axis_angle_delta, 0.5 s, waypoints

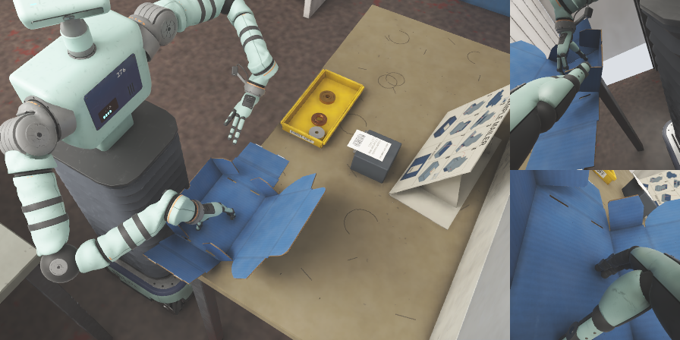R 405 -58 912, 3 3 -100, 57 82 4, 81, tips 12 -11 103, 18 89 104, 3 90 105. L 293 238 972, -23 -20 -95, -35 93 -11, 23, tips 47 -87 63, 22 -118 85, 4 -128 86. Base. Camera 816 -519 2063, -29 48 -83, 85 52 0

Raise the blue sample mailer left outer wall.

right position: -0.1 0.0 -0.8; rotation: -0.63 0.78 0.09 1.0; gripper: 8.0; thumb: 0.1 0.3 0.1; index: 0.0 0.0 0.1; middle: 0.1 0.2 0.0
left position: -5.0 1.8 -9.0; rotation: -0.62 -0.40 0.68 18.8; gripper: 2.3; thumb: 0.0 0.0 0.0; index: 0.0 -0.2 -0.3
base: 0.0 0.0 0.0
